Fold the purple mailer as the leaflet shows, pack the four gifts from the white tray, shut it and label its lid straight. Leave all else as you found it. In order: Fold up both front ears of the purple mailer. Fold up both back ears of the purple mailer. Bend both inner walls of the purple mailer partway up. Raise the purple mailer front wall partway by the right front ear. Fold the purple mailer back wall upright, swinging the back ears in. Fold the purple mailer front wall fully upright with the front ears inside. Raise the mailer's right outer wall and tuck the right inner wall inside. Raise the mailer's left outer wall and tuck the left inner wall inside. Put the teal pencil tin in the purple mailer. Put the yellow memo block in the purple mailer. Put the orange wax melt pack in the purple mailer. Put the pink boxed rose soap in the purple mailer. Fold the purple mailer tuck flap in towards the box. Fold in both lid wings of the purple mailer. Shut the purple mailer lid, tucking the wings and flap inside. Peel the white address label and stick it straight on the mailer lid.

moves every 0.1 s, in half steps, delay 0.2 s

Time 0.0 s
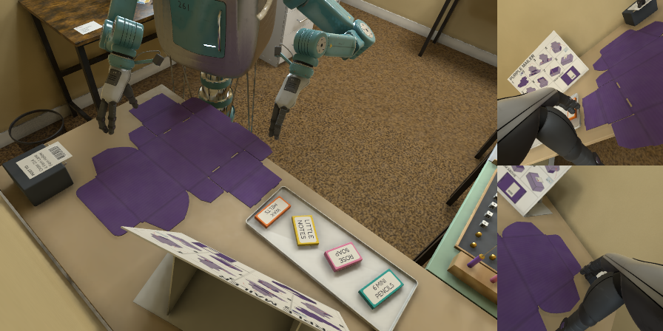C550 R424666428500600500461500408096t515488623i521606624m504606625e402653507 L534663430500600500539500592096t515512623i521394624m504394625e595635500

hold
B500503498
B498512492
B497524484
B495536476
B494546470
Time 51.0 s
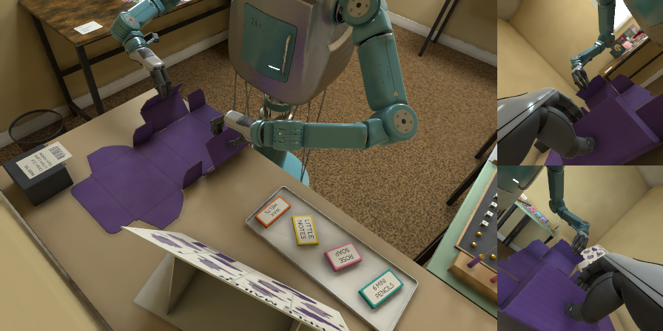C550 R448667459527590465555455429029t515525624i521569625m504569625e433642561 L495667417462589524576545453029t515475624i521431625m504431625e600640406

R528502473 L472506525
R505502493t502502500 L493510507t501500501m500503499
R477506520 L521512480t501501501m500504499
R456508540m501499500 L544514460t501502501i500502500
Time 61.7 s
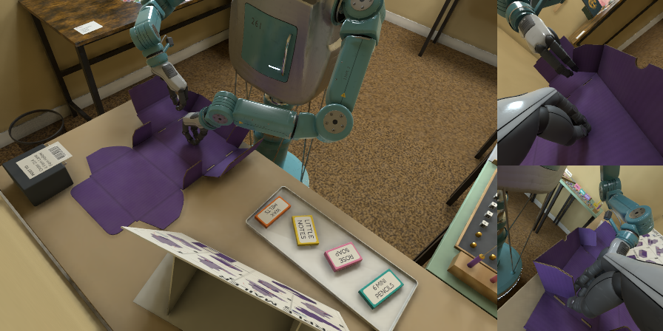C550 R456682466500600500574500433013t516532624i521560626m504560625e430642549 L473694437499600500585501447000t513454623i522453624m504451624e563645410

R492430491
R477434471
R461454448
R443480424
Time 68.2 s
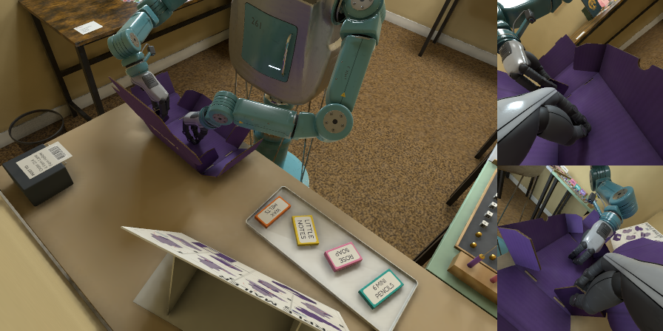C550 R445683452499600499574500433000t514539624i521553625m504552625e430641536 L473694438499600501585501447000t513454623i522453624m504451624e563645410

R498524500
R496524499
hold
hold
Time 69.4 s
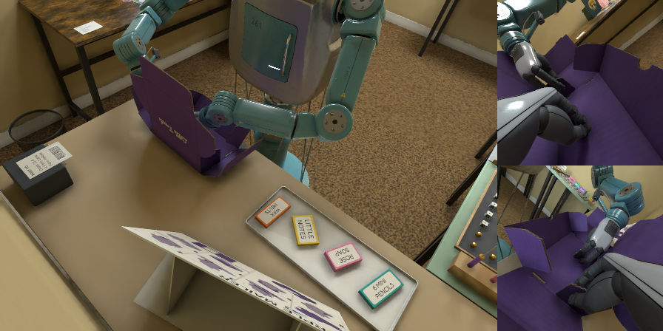C550 R446687455500600500572500430000t516540624i521553625m504553625e431643539 L473694438499600501585501447000t513454623i522453624m504451624e563645410

L505496493
L505462493
L499428496
R498506502500502502500 L500414500e492464475
Rt500511496i499494497m501492497 L502414498500500498500
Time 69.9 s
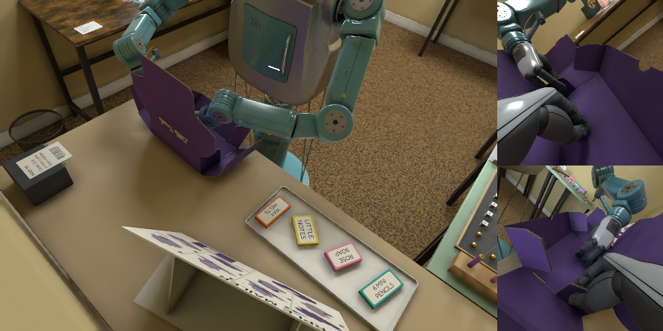C550 R446687454500600500572500430000t516540624i521553625m504553625e431643539 L474691437500600500585500447000t513453622i522452625m504451624e563644409

R500508502 L503420493497500496500
L511438480488504490500
L519460466479508483500
L521482456474508478500t504483492i498512494m501504497
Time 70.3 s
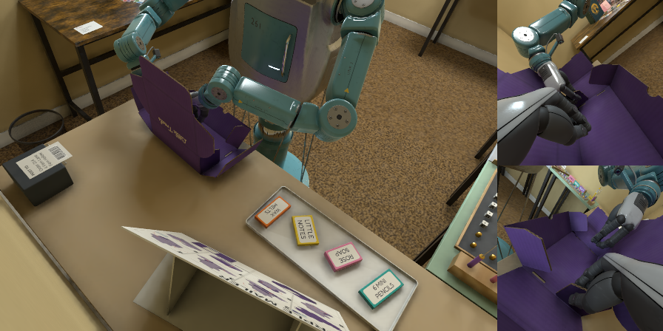C550 R446687454499600500571500430000t516539624i521553625m504553626e431643540 L474673436501600499585499447000t513453622i522452625m504451624e561637404

L523498454474508478500t503491496i499506497m500501499
L525504453472508478500t502499499i500502500m500499501
L525504455472508478500t502502500i501500500m500499501
L525504455472508478500t501502500i500501500m500499501
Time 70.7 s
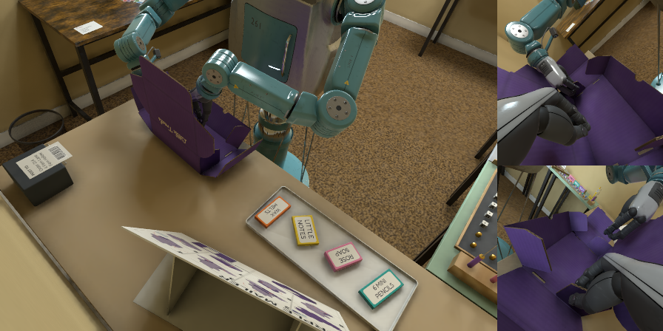C550 R446687455499600500571500430000t515539624i521553624m504553626e431643540 L479668427514597482580478445000t512454622i521450625m504449624e557629400

L525506455474508478500i500501500
L523516458474508478500
L520524462477506482500
L512532478486504488500
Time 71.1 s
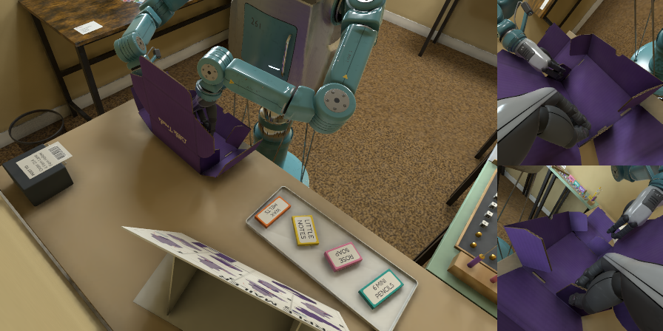C550 R446687455499600500571500430000t515539624i521553624m504553626e431643540 L485669417527588462572455447000t513457623i522449626m503448625e555624399

L505534491
L500524500
Lm500501500
L498502500
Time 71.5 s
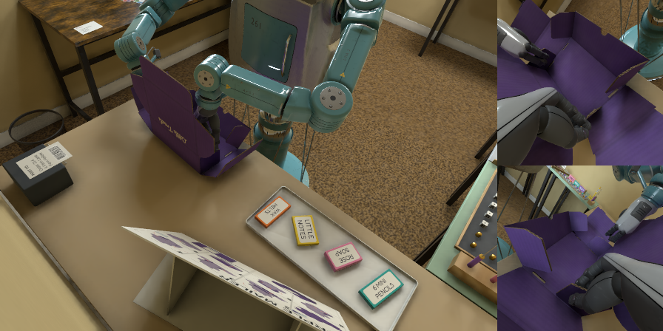C550 R446687455499600500571500430000t515539624i521553624m504553626e431643540 L489674411534581452565443450000t513457623i522450626m503448625e554624399

Ri500495498m500492495
Lm501501499
hold
L500502500
L500508500
L498516500
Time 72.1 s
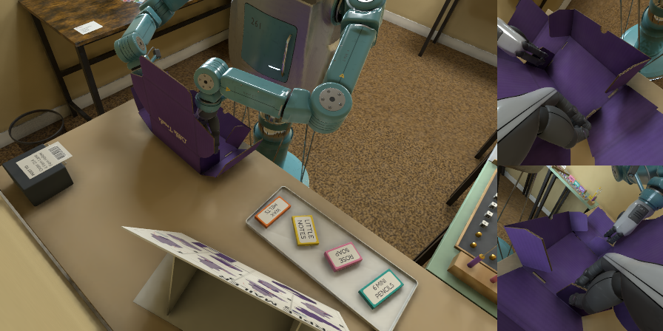C550 R446687455499600500571500430000t515540624i521553625m503553625e431643540 L488675411533581452565443450000t513457623i522450626m504449625e554624399

L498522500
L500524498500502500500
L501528496
L503532495
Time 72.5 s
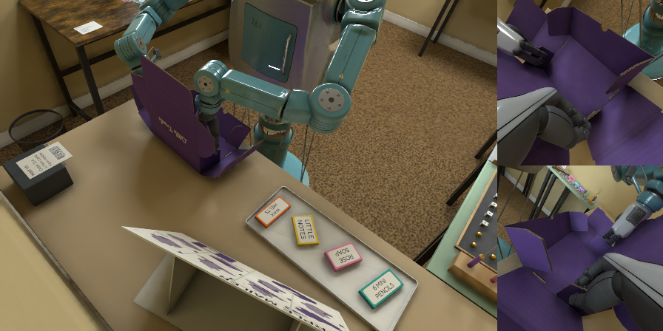C550 R446687455499600500571500430000t515540624i521553625m503553625e431643540 L488677411533581452566444450000t514459623i522451625m504453623e554625400

L503532493m499493503
R498506498 Lt501496498m499492504
Li501496501
Lm499490505
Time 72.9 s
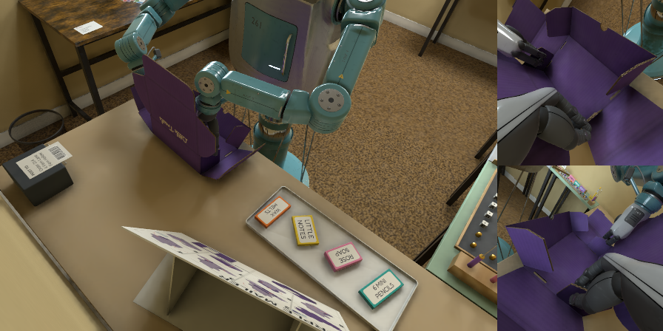C550 R447687455499600500571500430000t515540624i521553625m503553625e431643540 L487679412531582451566445449000t514462624i521454624m505458620e554626400

Li501495501
R497502496 Li501494502m498489506
Lt500495498
hold
Li502493502
Lt500495499
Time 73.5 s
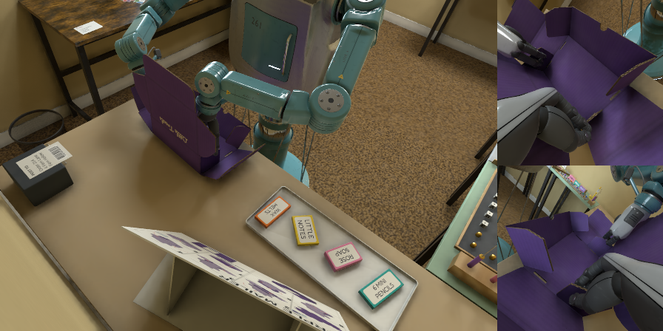C550 R446687455499600500571500430000t515540624i521553625m503553625e431643540 L487679412531582451566445449000t514464623i522455624m505459619e554626400

Lt500496499m498488506
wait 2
Rt500508497i499497499m501494497 Lt499496498i502492502
R498504498t500502499i500499499m500498499
R496504499t500499500i500501500m500501500
Rt500499500i500501500m500501500 Lm497487506
Rt500498500i500502500m500502500 Lt499497499
Rt500497500i500502500m500502500 Li502491502m497487507
Rt500494500i500507500m500507499
Rt500489500i500512500m500514500
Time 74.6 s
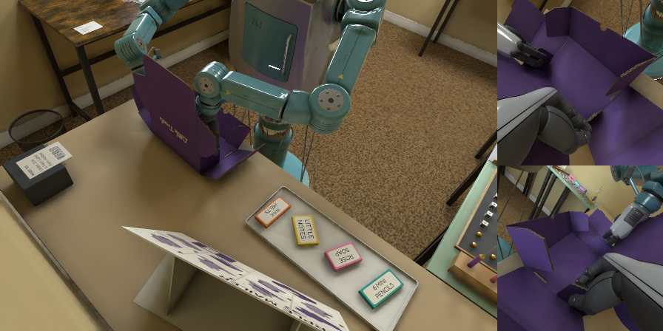C550 R446687455499600500571500430002t515538624i521555625m503556625e431643540 L487679412531582451566445449000t514464623i522456624m505459618e554626400

Rm501511500 Li503491502
Rm501506500 Lm497486507
Ri500502501m501500500
Li502491502
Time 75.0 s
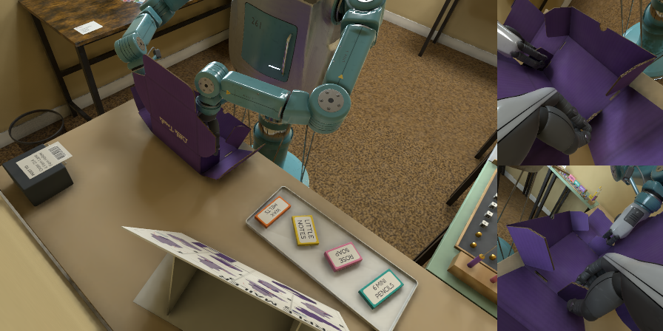C550 R446687455499600500571501430023t515529624i521565625m503567625e431643540 L487679412531582451566445449000t514464623i522456624m505459618e554626400

Li502490502
Lt500498499
R499496496
R499474496 Li503490502
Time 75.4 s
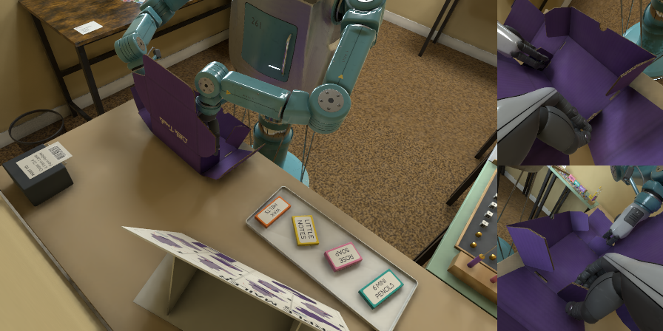C550 R446687455499600500571501430026t515526624i521568626m504567625e431643540 L487679412531582451566445449000t514464623i522455624m505459618e554626400

R498450498
R500438502
R508438509 Lm496486507
R529450528
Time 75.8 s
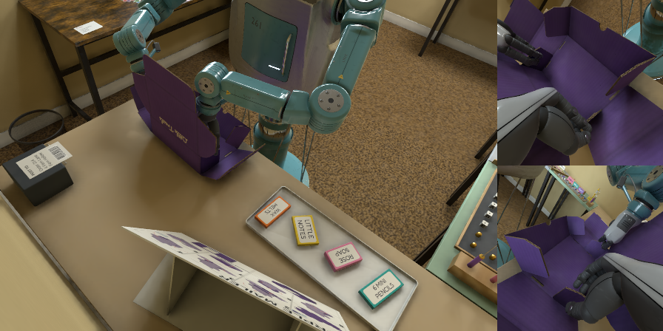C550 R446680455499600500571501430026t515526624i521567626m504567625e430641540 L487679412531582451566445449000t514464622i522455624m505459618e554626400

R546460547
R559468561
R559476561
R549498549
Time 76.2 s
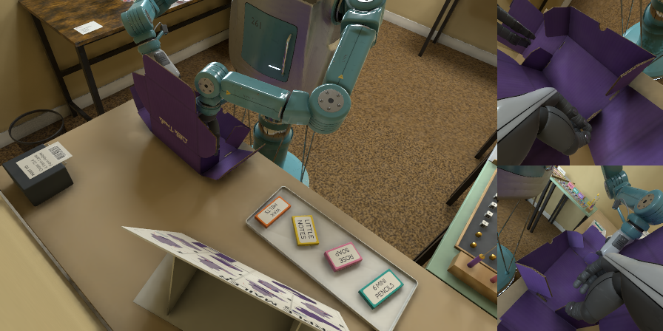C550 R454669463499600500571501430026t515526624i521567626m504567625e427638544 L487679412531582451566445449000t514464622i522455624m505459618e554626400

R534520533
R517536515 Lm496485507
R505542503
R497542496 Lm496485508
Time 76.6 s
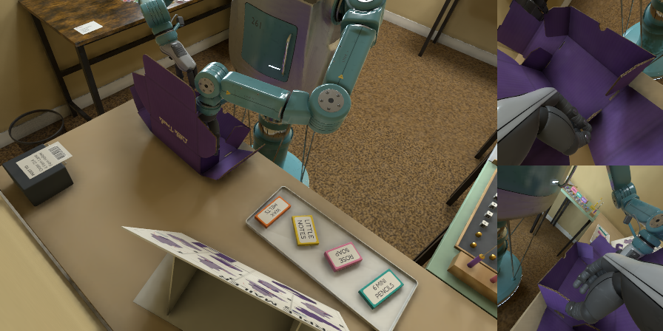C550 R463670473499600500571501430026t515526624i521567626m504567625e428638554 L487679412531582451566445449000t514464622i522455624m505459618e554626400

R497538496
R497524496
hold
hold
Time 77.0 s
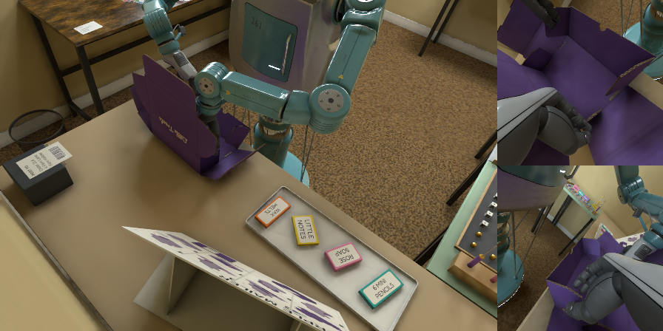C550 R463678473499600500571501430026t515526624i521567626m504567625e430640556 L487679412531582451566445449000t514464622i522455624m505459618e554626400

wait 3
R499502496
hold
hold
Ri500498500
Rt500505500i500494500m500495500
Ri500494500
Ri500494499m500495500
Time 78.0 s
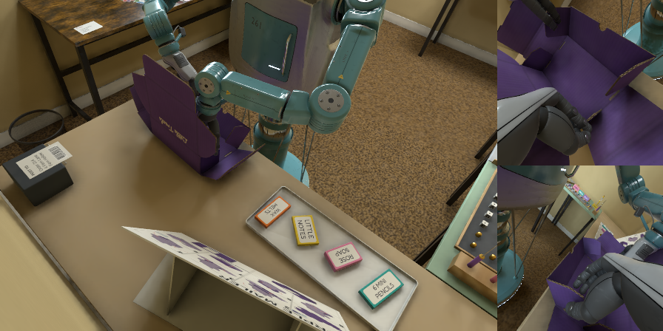C550 R464678473499600500571501430026t515526624i521567626m504567625e430640556 L487679412531582451566445449000t514464622i522455624m505458618e554626400

Rt500504500i500494499m500495500
Rt500503500i500494500m500495500
Rt500503500m500495500 Lt499498499
Rt500504500i500496500m500495500
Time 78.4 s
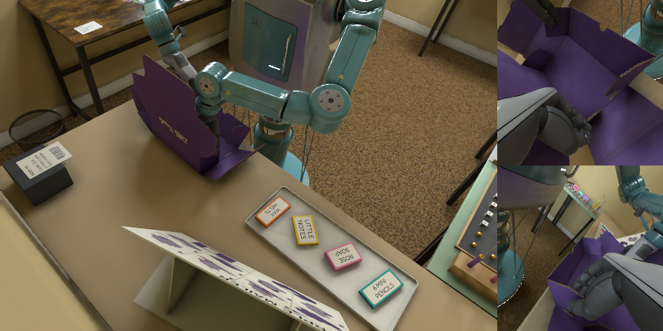C550 R464678473499600500571500430013t515532624i521559625m504560625e430640556 L487679412531582451566445449000t514464622i522455624m505458618e554626400

Rt500504500i500494500m500495500
Rt500504500m500495500
Rt500504500m500495500
Rt500501500m500500499
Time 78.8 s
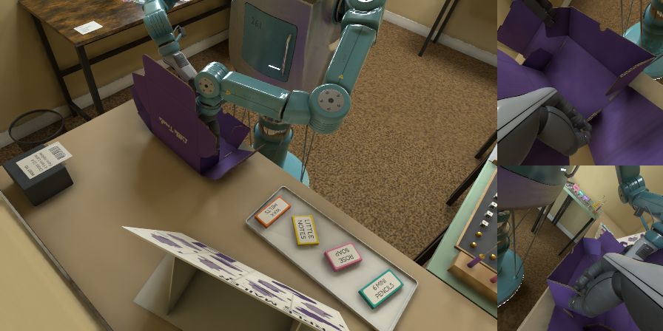C550 R464678473499600500571501430003t515536624i521553626m504554625e430640556 L487679412531582451566445449000t514464622i522455624m505458618e554626400

Rt501505498i499495498m500500499
Rt501509497i499493497m500499499
Rt501510496i499492497m500498499
Rt501510497m500497499 Lm496485508
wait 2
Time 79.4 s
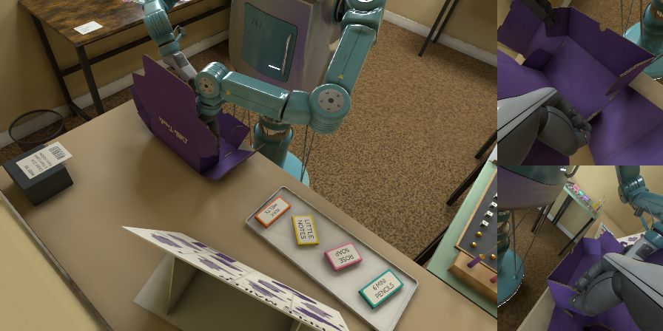C550 R464678473499600500571500430000t515538624i521552626m504552625e430640556 L487679412531582451566445449000t514464622i522455624m505458618e554626400

R482510479m500498499
R467520463
R465526463t501508497i500494497 Lt500498500i502491502
R473530472
R479530481t500508498i499494498
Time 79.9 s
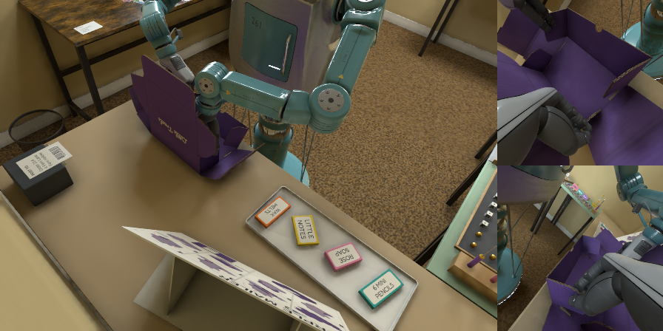C550 R461679470500600500571500430000t515538624i521551626m504552625e430641553 L487679412531582451566445449000t514464622i522455624m505458618e554626400

R483528485t500507498i499495498
R488526490i499494498
R492522491m500499500
Rt501507498
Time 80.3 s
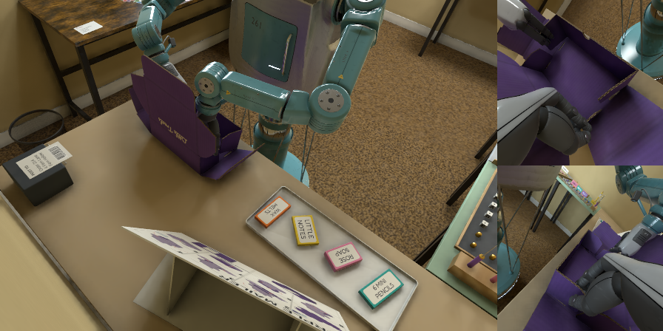C550 R456683465500600500571500430000t515538624i521551626m504552624e431642550 L487679412531582451566445449000t514464622i522455624m504458618e554626400

hold
hold
R495508497t502514495i499490496m501496498 L502524489
R491510495t504524490i498484493m501493496 L500522488499496496500
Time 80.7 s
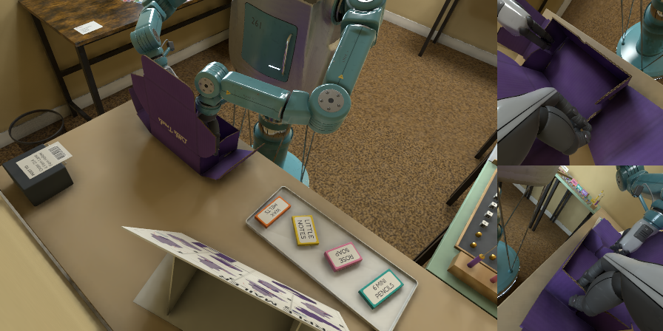C550 R455685464499600500571500430000t514537624i521551626m504552625e431643549 L487679412531582451566445449000t514464622i522455624m504458618e554626400

R493514497t504528487i498481490m501492495 L502518488
R496516499i496480490m500492495 L504514489
R498520500502498500500m500492496 L507510493m496485508
R498520500 L510510500i502491502
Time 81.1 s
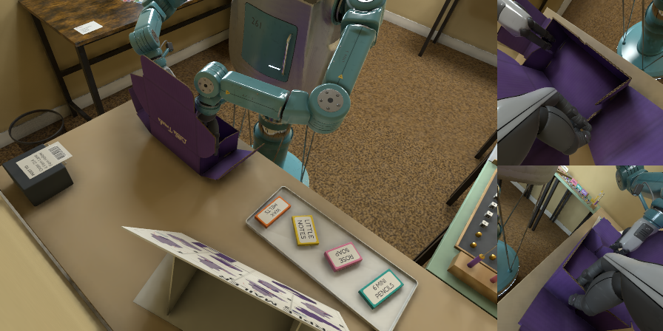C550 R454686464500600500571500430000t516539624i523550625m505551624e431643549 L487679412531581451566444450000t514464622i522455624m504458618e553626401

R498522502 L515512508
R499522504 L521516515i501495501
R499522504 L526522520t501488496i499504497m498494504
L528526522t502477491i498512494m499498502
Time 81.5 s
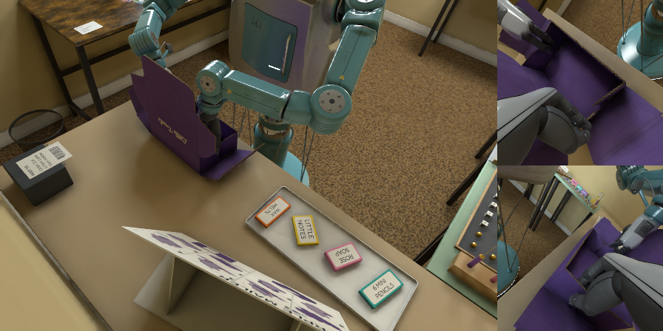C550 R454687463500600499571500430000t515539624i522550625m504551624e432643549 L489678413531581451567444451000t515462622i523450625m503454620e554626400

L528530520t503474488i498515491m499499501
L527530518t501484493i498508495m499496503
R499520504 L517528505t500495498i499503499m498493505
R499518504 L510530498t500504501i503500500m498491505
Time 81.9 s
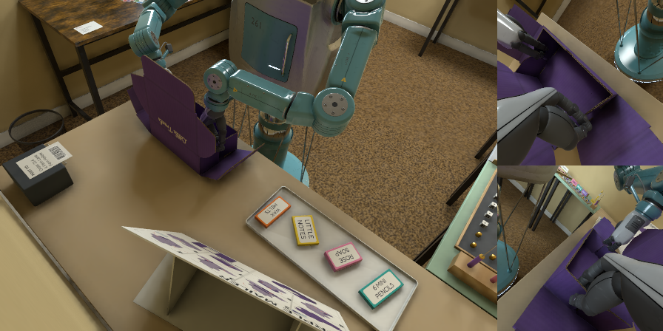C550 R454687463500600499571500430000t515539623i522550625m504551624e432643549 L493681418531581451567444450000t514453619i521451624m504456619e557628400

L505526493t498508502i499496502m498489506
Lm497488507
L507522491
Lt498504501
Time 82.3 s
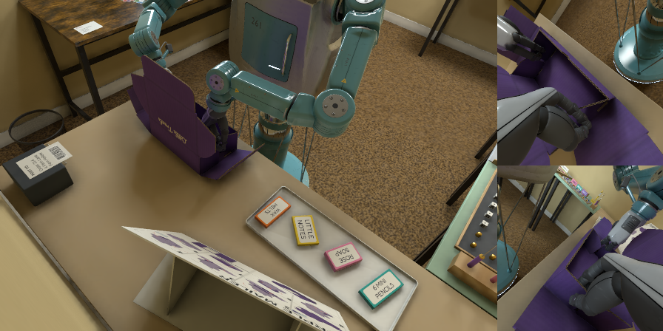C550 R454687463500600499571500430000t515539623i522551625m504551624e432643548 L493682419531581451567445450000t516456620i524448626m504458618e558629401

Li500501500m496486508
hold
Li499502499
Li499503499
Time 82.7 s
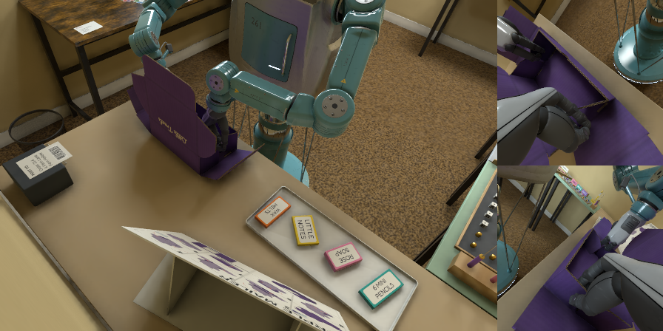C550 R454687463500600499571499430000t515539623i522551625m504551624e432643548 L493682419531581451566445450000t516458621i523447626m505459618e558630401

hold
Lm496485508
L504512487t499503500
L502504486i499502499
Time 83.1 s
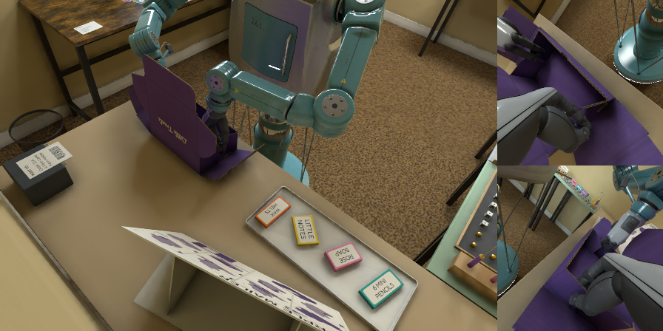C550 R454687463500600499571499430000t515539623i522551625m504551624e432643548 L493682419531581451566444450000t516458621i523449626m505459618e558630401

L497498484
L491496483
L485496484t499502501
L481498485
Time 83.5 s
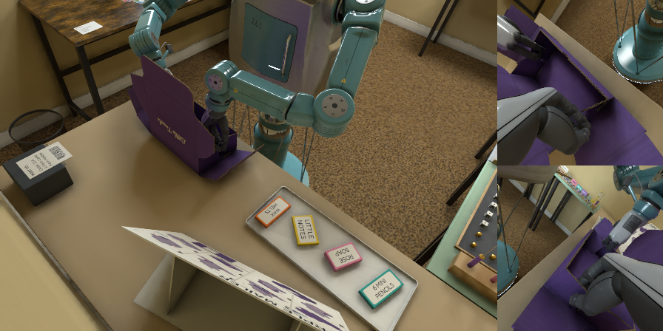C550 R454687463500600499571500430000t515539623i522551625m504551624e432644548 L493681418532581451566444450000t516460620i522450625m504455620e557629400

L486502486500500498500t499501501
Li500502500m497490506
Lt499500500
Lt499499500
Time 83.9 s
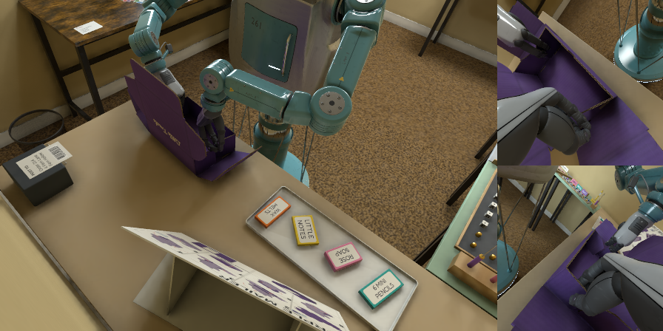C550 R454687463500600499571500430000t515539623i522551625m504551624e432643549 L491680416533581451566443450000t515462621i522450625m504455620e555628401

hold
L497508496497500496500
L496508501490502488500i499502499
L492508503482502479500t499499500
L493508507478500477500
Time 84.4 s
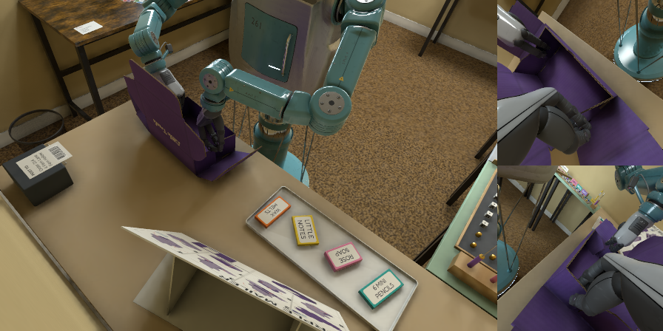C550 R454687463500600499571500430000t515539623i522551625m504551624e432643549 L491680416533580450565443450000t515462622i522451625m504456620e554628401

L495510509481498481500m498490505
L499512506490498488500
L500512502
L502516498t499499500
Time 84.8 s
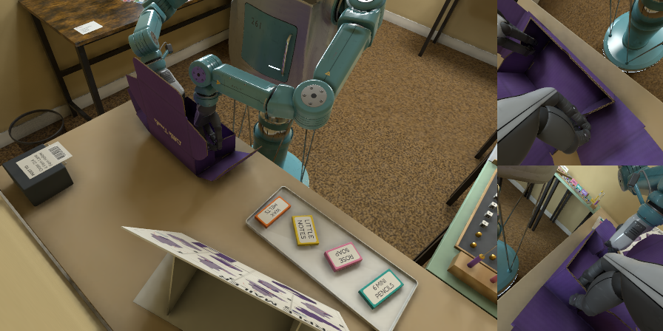C550 R454687463500600499571500430000t515539623i522551625m504551624e432643549 L490680418543568440556428459000t515461622i521451625m503455621e545627405

L503520495t499498500m498492505
L505522493
L507524493t500497499i501498501
Lm498491505
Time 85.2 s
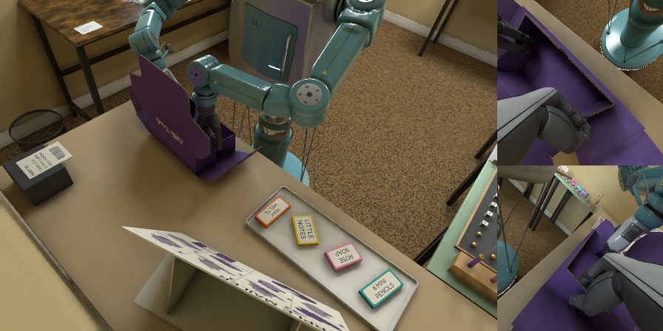C550 R454687463500600499571500430000t515539623i522551625m504551624e432643549 L490681418544566440555427460000t514463622i521455624m504454621e544627406

Li501496501
Lt500496498
Li501495502
R498502498500500500500 Lt500496499i501493503
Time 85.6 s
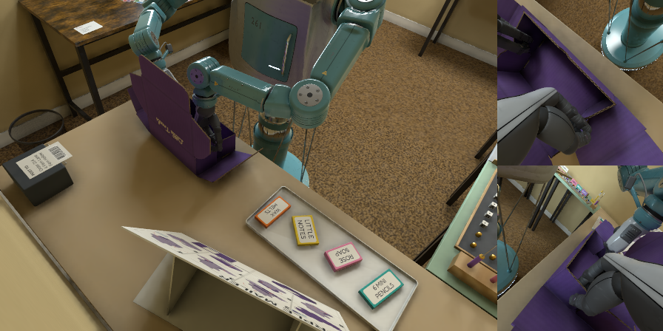C550 R454687463500600499571500430000t515539623i522551625m504551624e432643549 L490682418544567440556427460000t513465623i521457623m504457619e544628406

hold
hold
hold
hold
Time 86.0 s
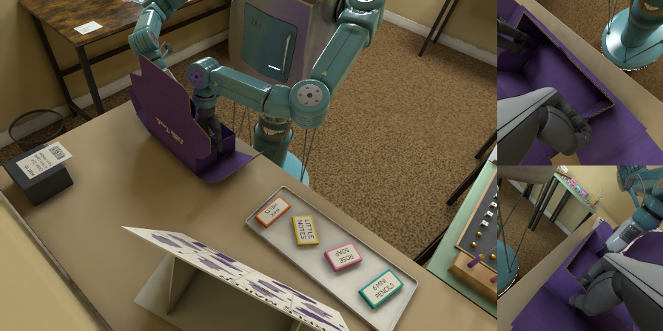C550 R454687463500600499571499430000t515539624i522551625m504551625e432644549 L490682418544567440555427460000t513465623i521456623m504457619e544628406

R500502498500500500500
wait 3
R500504500t502517494i497488495m500495498
R498512502502498502500t500503499i499498499m500499499
R499518504t500499500i501501500m500501500
Rt500498500i501501500m500502500
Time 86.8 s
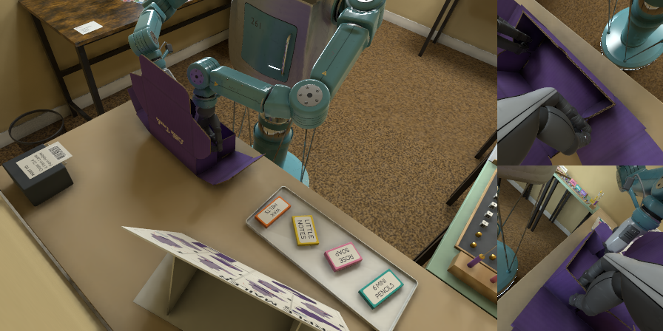C550 R454687463501600499571499430000t515539624i521551626m504551625e432643549 L490682418544566439555427460000t513465623i521456623m504457619e544628406

Rt500498500i501501500m500502500
Rt500497500i500501500m500502500
Rt500493500i500509499m500509500 Li502494501
Rt500488501i501516499m500514500
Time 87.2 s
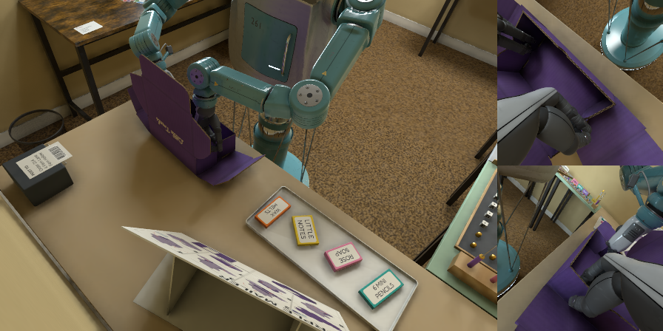C550 R454689464500600500572500430003t515536624i523555626m504554625e432644549 L490682418544566439555427460000t513465623i521457623m504457619e544628406

Rt500483501i499522498m500514500
Rt500482500i499519499m500515500 Li501493502
Rt500488500i498511500m500513500 Li501493502
Rt500494500i499504501 Li501493502
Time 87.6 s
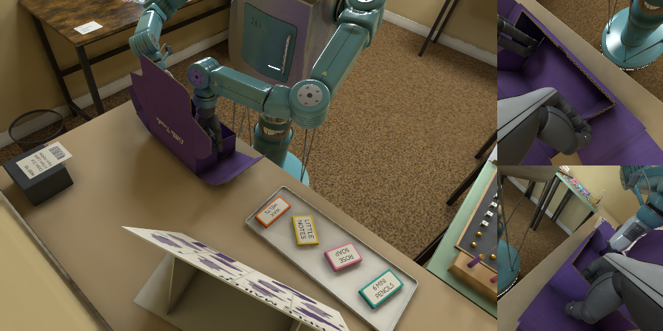C550 R454689464500600500572500430033t515523625i522572625m504568625e432644549 L490682418544566439555427460000t513465623i521457623m504458619e544628406

hold
hold
hold
Li502493502
R500490498 Li502493502
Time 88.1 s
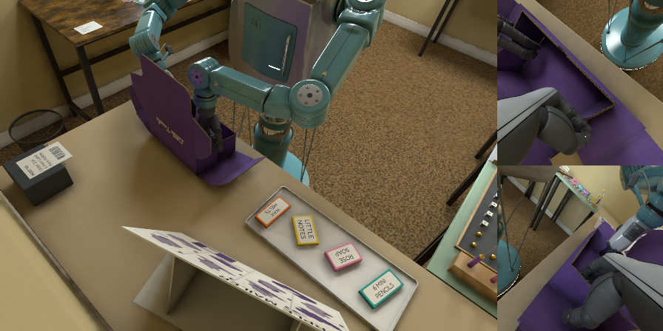C550 R454689464500600500572500430051t514514625i521579626m504579625e432644549 L490682418544566439555427460000t513465623i521457623m504458619e544628406

R500462498 Li502493502
R500438498
R500428498
R500426498
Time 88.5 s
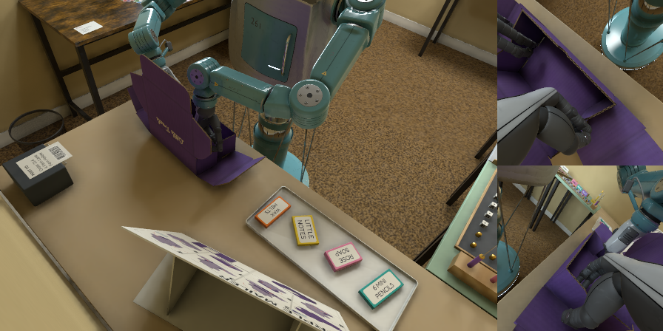C550 R454683464500600500572500430051t514514625i521579626m504579625e431643549 L490682418544566439555427460000t513465623i521457623m504458619e544628406

R500426498
R484432503497504496500
R447446511490512491500 Li502492502
R416462522485518484500 Li502492502
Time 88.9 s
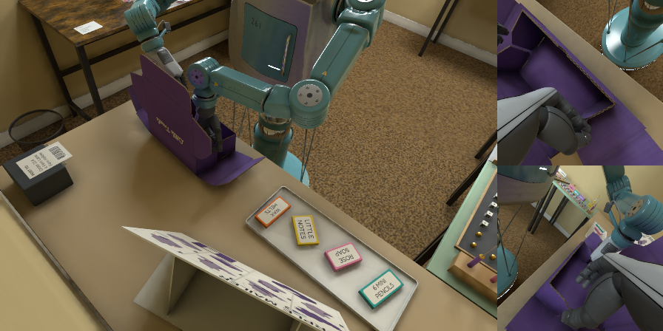C550 R454668464500600499571500430051t514514625i521579626m504579625e427638547 L490682418544566439555427460000t513465623i521457623m504458619e544628406

R405480538481516481500 L506516497i502492502
R409496552479510481500 Li502492502
R415510565479506483500 Li502492502
R422520570481502483500 Li502492502
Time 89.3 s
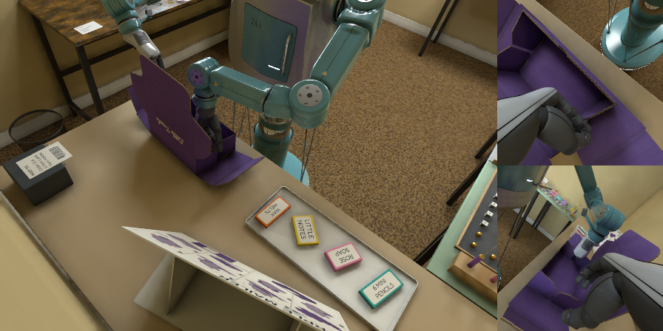C550 R438660470510599487563484424051t514514625i521579626m504579625e426633558 L490682418544566439555427460000t513465623i521457623m504458619e544628406

R429528571481500485500 Li502492502
R437538561482500487500 Li502492502
R455552544486500488500 Li502492502
R476564524490498491500 Li502492502
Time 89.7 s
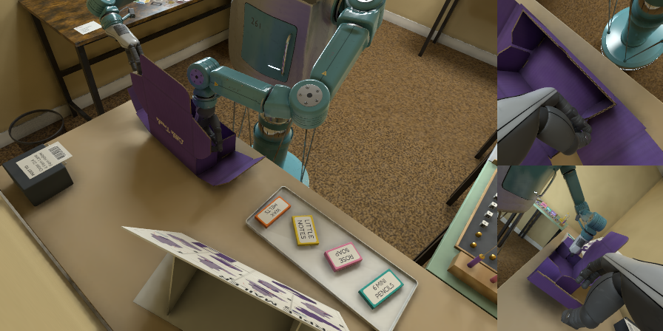C550 R422664484522594472558465427051t514514625i521579626m504579625e429630573 L490682418544566440556427460000t513465623i521457623m504458619e544628406

R493568505 Li502492502
R503556493 Li502492502
R505532493502500502500 Li502492502
Li502492502
